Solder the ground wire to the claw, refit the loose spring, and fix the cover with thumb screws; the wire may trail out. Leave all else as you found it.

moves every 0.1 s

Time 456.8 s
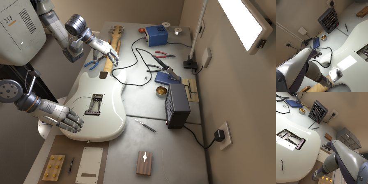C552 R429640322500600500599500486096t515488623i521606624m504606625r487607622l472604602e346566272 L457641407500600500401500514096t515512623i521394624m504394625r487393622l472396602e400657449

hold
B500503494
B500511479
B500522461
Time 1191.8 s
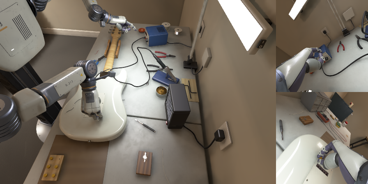C552 R455659339500600500506500400001t514537624i524550625m507556626r489543556l478542551e411589299 L482645485536593509410537479000t533422594i529390621m505460564r490463559l478463554e400573538

Rt502511496i498497498m499494497
Rt502510497i499498499
Rt503510497
Rt502508497m500495498
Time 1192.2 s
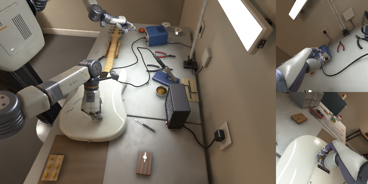C552 R455659339501600500496500400002t515536624i524551625m506556626r489543556l478542551e412588300 L482645485536593509410537479000t533422594i529390621m505460564r490463559l478463554e400573538

Rt501503499i499499499m500498499
R499500499500498500500t500499500i500501500m500501500
R499500499500497500500t500497500i500503500m500503500
R499500500500495500500t500496500i500505500m500505500
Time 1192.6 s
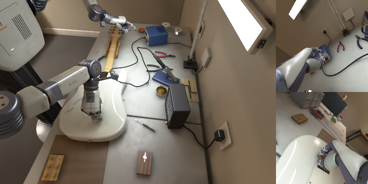C552 R455659339501600500498500400006t515534624i524552625m506557626r489543556l478542551e411588300 L482645485536593509410537479000t533422594i529390621m505460564r490463559l478463554e400573538

R500500500500478500500t500494500i501512500m500507500r500500503l500499501e495489491
R500500500500458500500i500512500m500505500r500499504l501498505
R500499500500442500500t500498500i499507500m500502500r501496505l501498504e480478473
R498499500500438500500t500501500i499501500r500498505l501499506
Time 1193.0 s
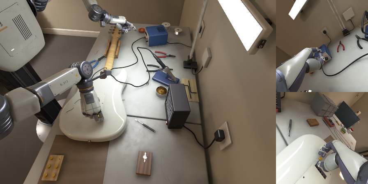C552 R455659339500600500541500409020t515529624i524565625m506563626r490541560l478540554e407583294 L482645485536593509410537479000t533422594i529390621m505460564r490463559l478463554e400573538

R499499500500438500500i500498500r500501504e467479465
R499500500500437499500r500501503l500500504e461480463
R500500500500437499500i500499500r500500502l500500502
R499500499500437500500e461480471
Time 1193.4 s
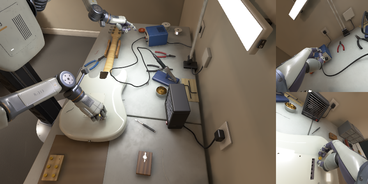C552 R455659339500600500594500466017t515530624i524563625m506563626r490541565l478539559e394576281 L482645485536593509410537479000t533422594i529390621m505460564r490463559l478463554e400573538

R499500499500437500500r500499501
R500500499501439500500e484464494
R501499500501454499500
R502499499501471499500
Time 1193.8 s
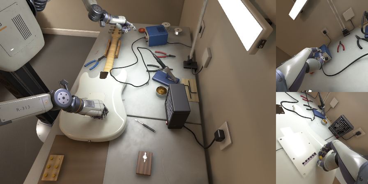C552 R454659339500600499592500540017t515531624i524563625m506563626r490540566l478539560e387565278 L482645485536593509410537479000t533422594i529390621m505460564r490463559l478463554e400573538

R501499500501484500500
R501500500501488500500
R501500499500489500500
R500500499500489500500e510482514
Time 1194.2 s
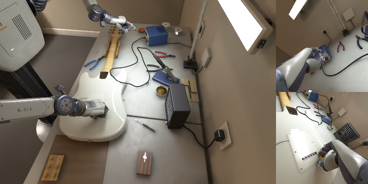C552 R454659339500600500582500557017t515531624i524563625m506563626r490540566l478539560e391556282 L482645485536593509410537479000t533422594i529390621m505460564r490463559l478463554e400573538

R501499499500489500500e505491507
R501500499500489500500
R501500500500488500500e496512493
R500501501500488500500
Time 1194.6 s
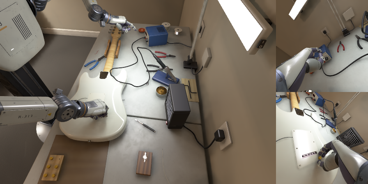C552 R455659339500600500574500568017t515531624i524563625m506563626r490540566l478539560e391556283 L482645485536593509410537479000t533422594i529390621m505460564r490463559l478463554e400573538

R500500501500489500500
R499500500e489521486
hold
hold
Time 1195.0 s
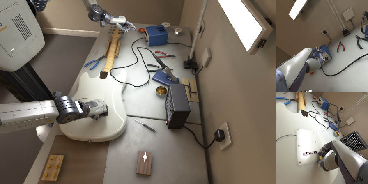C552 R455659339500600500567500574017t515531624i524563625m506563626r490540566l478539560e388563279 L482645485536593509410537479000t533422594i529390621m505460564r490463559l478463554e400573538

R500500500
Rt500505500i500496500m500495500
R500500500500501500500m500494500
R499500501500502500500t500505500i500495500m500494499e500500500
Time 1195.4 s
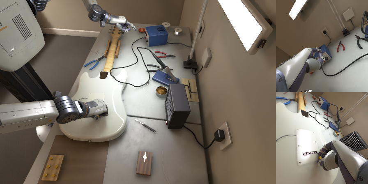C552 R455659339500600500567500574010t515534624i524560625m506559626r490540566l478539560e388563279 L482645485536593509410537479000t533422594i529390621m505460564r490463559l478463554e400573538

R499500501500503500500t500505500i500495500m500494499
Ri500495500m500495500
R500500500500503500500t500499500i500495500m501500500e500501500
R500500500500503500500t501505498i499498499m500498498e499501499
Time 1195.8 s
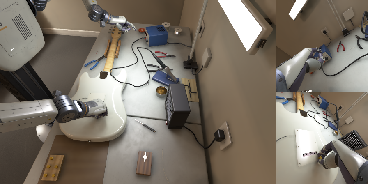C552 R455659339500600500569500572005t515536625i524556626m506556626r490540566l478539560e388563279 L482645485536593509410537479000t533422594i529390621m505460564r490463559l478463554e400573538

R500501500500508500500t501511496i499497498m500496497r500501498l501500498e502493503
R499501500500513500500r500500497e502493503
R499500501500517500500t501509497r500500497l501500497
R499500502500519500500r500500497
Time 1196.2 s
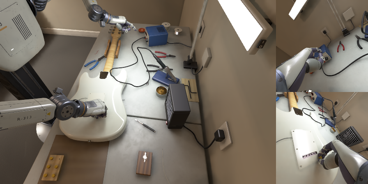C552 R454659339500600499579500562003t514538624i524555625m506556625r490540563l479540557e388562279 L482645485536593509410537479000t533422594i529390621m505460564r490463559l478463554e400573538

R500500501501520500500t503510497i499496499m499494498r500500497l500500498e484536484
R500500501501520500500t503511497r500500497l500500498e485538486
R500500501500525500500t504512496i499496498m500493497r500500497l500500498
R500500501500537501500t504512496r500501497l500501498
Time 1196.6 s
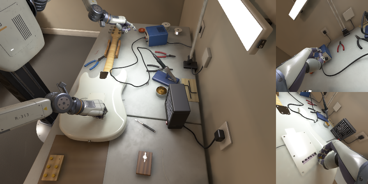C552 R454659339500600500592500539002t513538624i524555625m506556625r490540560l479540554e383574274 L482645484536593509410537479000t533422594i529390621m505460564r490463559l478463554e400573538

R500500501500548500500l500501498
R501500501500556500500r500501498l500501498e523528515
R501500501500560500500
R501500501500562500500e541520531
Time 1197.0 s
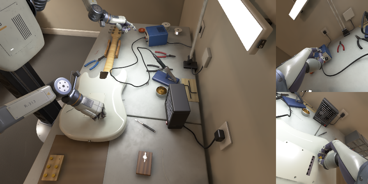C552 R454659339500600500597500474003t514538624i524555624m507556625r490541557l478541552e389585278 L482645485536593509410537479000t533422594i529390621m505460564r490463559l478463554e400573538

R501500501499563500500r499501499l500501499
R501500501499563500500e541519539
R501500500500563501500t508512496r500501499e536517539
R501500500500563501500e535500539
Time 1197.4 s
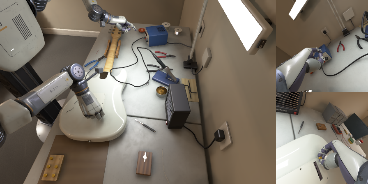C552 R455659339501600501549500413002t511538624i524554624m507556625r490542556l478542551e403592291 L482645485536593509410537479000t533422594i529390621m505460564r490463559l478463554e400573538

R501500500500558502500e533486538
R501499500499539501500
Rt511512496m499493496r499501500
hold
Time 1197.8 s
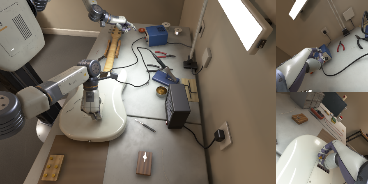C552 R455659340501600500497500400002t512538624i524554624m507556625r490542556l478542551e411589300 L482645485536593509410537479000t533422594i529390621m505460564r490463559l478463554e400573538

R500499499500501501500
hold
Rm499494497
Rt504506499i499498500m500497499e502494502
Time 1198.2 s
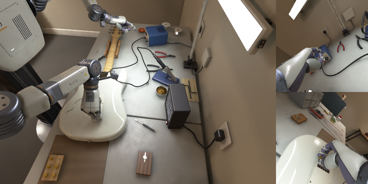C552 R455659340501600500497500400002t513538624i524554624m506555625r489543556l478542551e412589300 L482645485536593509410537479000t533422594i529390621m505460564r490463559l478463554e400573538

Rt500499500i500501500m501500500
Rt500498500i500502500m501502500e503491503
Rt500496500i500504500m500504500
Ri500504500m500505500
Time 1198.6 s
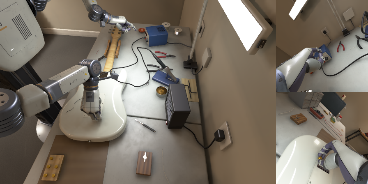C552 R455659339501600499496499400008t512535624i524557625m507558625r489543556l478542551e412586301 L482645485536593509410537479000t533422594i529390621m505460564r490463559l478463554e400573538

hold
Rt501498500i500502500m500503500r500499502l500499501
Rt502498500i500502500r500500504l501498505
Ri500502500r501497505l500499503
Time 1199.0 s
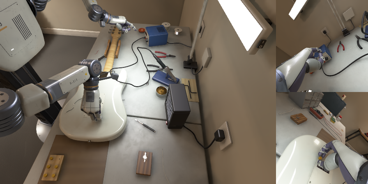C552 R455659339501600500497500400014t514532624i524560625m506562625r490542558l478541553e412586301 L482645485536593509410537479000t533422594i529390621m505460564r490463559l478463554e400573538

Rr500498506l501499505
Ri500501501r500500504l501499504
Rm500501500r500501503
R500493500r500500502l500500502e500493499
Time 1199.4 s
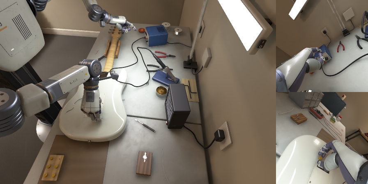C552 R455659339500600500497500400016t515531624i524562625m506562625r490541564l479539558e412586301 L482645485536593509410537479000t533422594i529390621m505460564r490463559l478463554e400573538

R500482500i499500500l500500501e501478499
R496473497500490500500r500499501e497463494
R490471492500476500500e486459481
R484479485500461500500e473466468
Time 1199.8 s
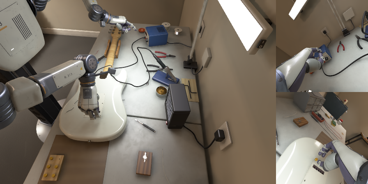C552 R454651339501600500509500400016t515531624i523562625m506563625r490540566l478539559e411575298 L482645485536593509410537479000t533422594i529390621m505460564r490463559l478463554e400573538

R480490481500453500500e461479457
R478497480500447500500e450489451
R478500480500446500500e441493450
R478500480500445500500e431494451
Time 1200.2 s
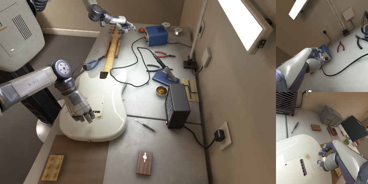C552 R446649331500600500567500426016t515531624i523562625m506563625r490540566l478539559e394569282 L482645485536593509410537479000t533422594i529390621m505460564r490463559l478463554e400573538

R478500481499446500500e426496457
R478500481500447500500e419504462
R479500481500447500500e417509469
R481500481500451500500e426506478
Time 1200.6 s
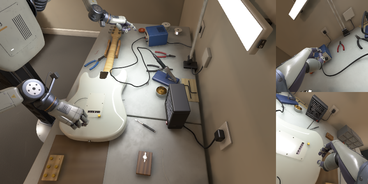C552 R438649325500600500599500486016t515531624i523562625m506563625r490540566l478539559e365570267 L482645485536593508410537479000t533422594i529390621m505460564r490463559l478463554e400573538

R484500484500458500500e447499489
R487500486500464500500e463494495
R488500488500467500500e474492498
R489500488500469500500e480496499
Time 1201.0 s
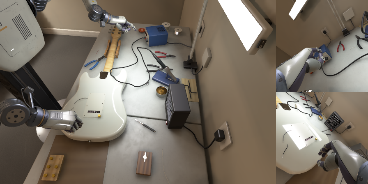C552 R432649320500600499594501535016t515531624i523562625m506563625r490540566l478539559e348569265 L482645485536593509410537479000t533422594i529390621m505460564r490463559l478463554e400573538

R490499488500471499500e484504499
R489500489500471500500e485513498
R488500489500469500500e487518498
R486501488500464500500e491519498
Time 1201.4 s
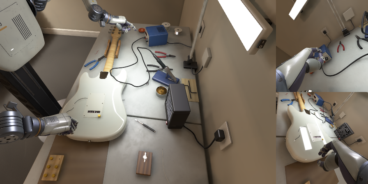C552 R427649315500600499574500567016t515531624i523562625m506563625r490540566l478539559e343572264 L482645485536593509410537479000t533422594i529390621m505460564r490463559l478463554e400573538

R485500487500460500500e496518498
R482500485500455500500
R480500483500450500500
R480500482500446500500
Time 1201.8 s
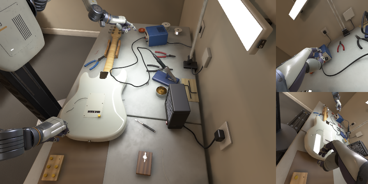C552 R421649310501600499528500596016t515531624i523562625m506563625r490540566l478539559e343577264 L482645485536593509410537479000t533422594i529390621m505460564r490463559l478463554e400573538

R479500481500445500500
R479501481500446501500e526497502
R479502480499446501500e526495503
R482515479499454501500e524498503
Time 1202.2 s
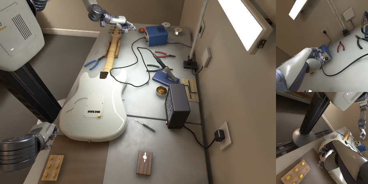C552 R413649303501600501460500592016t515531624i523562625m506563625r490540566l478539559e352576264 L482645485536593509410537479000t533422594i529390621m505460564r490463559l478463554e400573538

R486531477499465500500e520504503
R491540480499480501500e514509501
R495537484e510510502
R498524491
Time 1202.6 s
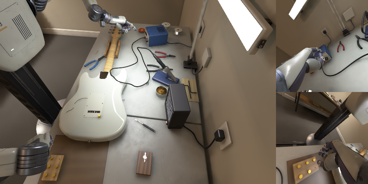C552 R409661296500600500433500574016t515531624i523562625m506563625r490540566l478539559e357579265 L482645485536593509410537479000t533422594i529390621m505460564r490463559l478463554e400573538

hold
hold
hold
hold
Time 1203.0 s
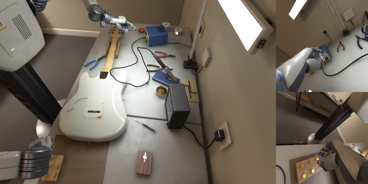C552 R409663295500600500433500574016t515531624i523562625m506563625r490540566l478539559e358580265 L482645485536593509410537479000t533422594i529390621m505460564r490463559l478463554e400573538

R500507500
R500514501
R500517501
R500514501
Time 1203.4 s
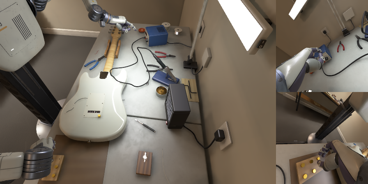C552 R409667295500600500433500574016t515531624i523562625m506563625r490540566l478539559e359581266 L482645485536593509410537479000t533422594i529390621m505460564r490463559l478463554e400573538

R500511500
R500508500
R500505500
hold
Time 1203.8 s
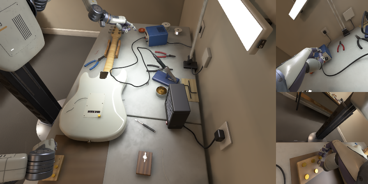C552 R409671295500600500433500574016t515531624i523562625m506563625r490540566l478539559e360583266 L482645485536593509410537479000t533422594i529390621m505460564r490463559l478463554e400573538

R500501500
hold
hold
Rt500504500i500495500m500496500
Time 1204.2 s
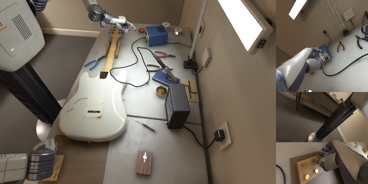C552 R409671295500600500433500574016t515531624i523562625m506563625r490540566l478539559e360583266 L482645485536593509410537479000t533422594i529390621m505460564r490463559l478463554e400573538

hold
Rt500504500i500494500m500496500
Rt500504500i500494500m500496500
Rt500504500i500494500m500496500
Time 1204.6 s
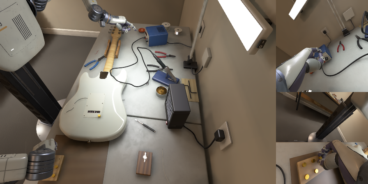C552 R409671295500600500433500574007t515535624i524556626m506558625r490540566l478539559e360583266 L482645485536593509410537479000t533422594i529390621m505460564r490463559l478463554e400573538

Rt500499500i500499499m500495500
Rt501502499i500497499m500499500
Rt501508498i499496499m500499499r500500499
R500500500t501511497i499495498m500498498r500500497l501500497
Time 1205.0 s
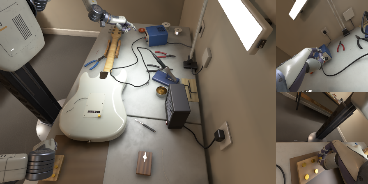C552 R409671295500600500433500574005t515536624i524554626m507557625r490540566l478539559e360583266 L482645485536593509410537479000t533422594i529390621m505460564r490463559l478463554e400573538

Rt501509497i499495498
Ri499494498m499496498r500500497
Rr500500497l501500498
Rt501508498l500500498
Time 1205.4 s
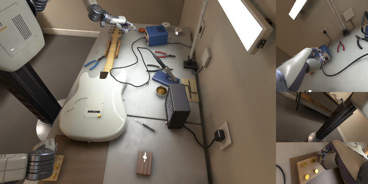C552 R409671295500600500433500574003t515537624i524553626m506557625r490540562l479539556e360583266 L482645485536593509410537479000t533422594i529390621m505460564r490463559l478463554e400573538

Rm500495498r500500497l500500498
Rl500501498
R500499500
R500492500r500501498l500501498
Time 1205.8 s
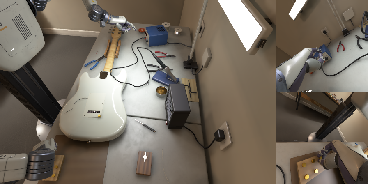C552 R409671295500600500433500574002t514537624i524553626m506557625r490540559l479540553e360583266 L482645485536593509410537479000t533422594i529390621m505460564r490463559l478463554e400573538

R500483500500498500500
R500472502500494500500
R501464505500490500500m500496498r500501499l500501499e499486499
R504456510500485500500e503482501
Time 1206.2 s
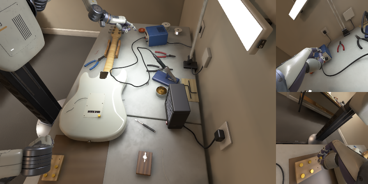C552 R409662296500600500428500570002t514537624i524553626m506557625r490541557l478541552e359580265 L482645485536593509410537479000t533422594i529390621m505460564r490463559l478463554e400573538

R507453517500481500500e512482503
R516464529500479500500r499502499e529487508
R524480541500480500500t502510497i498495498m500495498e545490514
R530494548500481501500t502511497i498494498m500494498e556495520
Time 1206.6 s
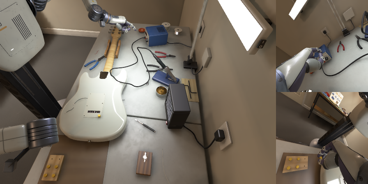C552 R414648305501600500413501550002t514537624i524553626m506557625r490543556l478542551e367574268 L482645485536593509410537479000t533422594i529390621m505460564r490463559l478463554e400573538

R532499550500481500500t502508497i498496498m500496498e558496525
R532500550500481500500t502508498
R531500551500481500500m499495498
R531500551500481500500
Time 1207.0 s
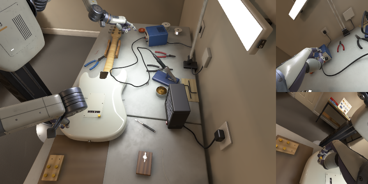C552 R426648324500600500404500527003t515537624i524553625m506557625r490543556l478542551e389574278 L482645485536593509410537479000t533422594i529390621m505460564r490463559l478463554e400573538

R531500550500481500500e551501542
R531501550500481500500e547501545
R531500549500482500500e545501550
R531500550500481500500e540505551
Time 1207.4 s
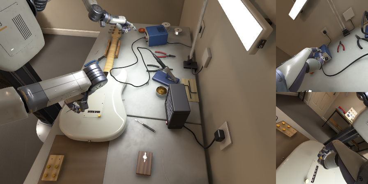C552 R438648342500600499400500502003t515537624i524554625m506556625r490543556l478542551e408575294 L482645485536593509410537479000t533422594i529390621m505460564r490463559l478463554e400573538

R532499550501482499500e537504555
R532500551501481499500e533503558
R531502550500481499500
R528505546500483499500
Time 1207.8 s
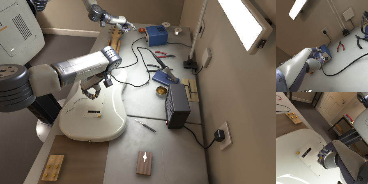C552 R450648361500600500402500479003t515537624i524554625m506556625r490543556l478542551e421576315 L482645485536593509410537479000t533422594i529390621m505460564r490463559l478463554e400573538

R523512540500486500500t501510497i499494499
R515518525500492500500t501511496i499494498m500495497
R507520513i499493498m500494497e504522518
R502515503500499499500
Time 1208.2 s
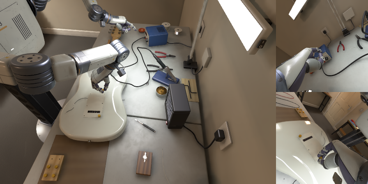C552 R457653372500600500406499466002t515538624i524553626m506556625r490543556l478542551e426582330 L482645485536593509410537479000t533422594i529390621m505460564r490463559l478463554e400573538

R500507500t501509497i498495498m500495498
Rt501507498i498496498m500496498
hold
hold
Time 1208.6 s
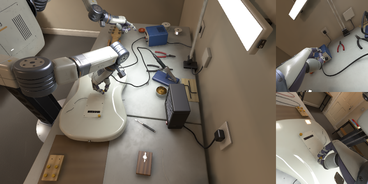C552 R457655372500600500406500466003t515537624i524553626m506556625r490543556l478542551e426585330 L482645485536593509410537479000t533422594i529390621m505460564r490463559l478463554e400573538

R500501500
R500504499
R500506498e498508497
R500506499e499511499
